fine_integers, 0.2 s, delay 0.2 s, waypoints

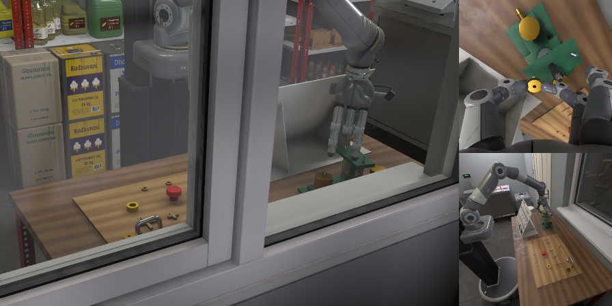R 692 184 972, 2 -3 -100, 66 -75 3, 22, tips 0 -25 158, 30 101 173, 0 20 160, -30 100 173. Base. Camera 1800 -945 1641, -75 51 -43, 54 84 6
69200,18426,97168,29071,11042,128,2166,0,-2532,15801,3035,10106,17307,0,1964,16037,-3034,10001,17343,0,0,0

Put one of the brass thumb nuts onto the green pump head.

69113,18462,96652,29079,11032,133,691,0,-2214,15691,3034,10070,17325,0,1525,15795,-3034,9999,17330,-6,0,-7
